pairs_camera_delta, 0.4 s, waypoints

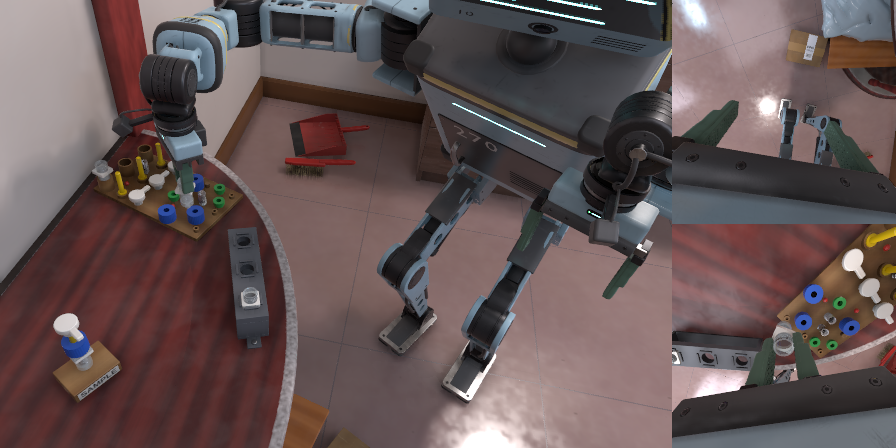R -277 -78 978, -9 70 71, -51 -64 57, 23. L 305 52 706, -9 71 70, -77 -49 40, 110. Base. Camera 805, 9 -71 -70

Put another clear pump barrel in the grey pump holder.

R: position x=+110 y=+97 z=-61 rotation rx=+1.2 ry=-10.7 rz=-10.8 grip=-3 | L: position x=+0 y=+0 z=+1 | base forward=+0 left=+0 turn_left=+0.0
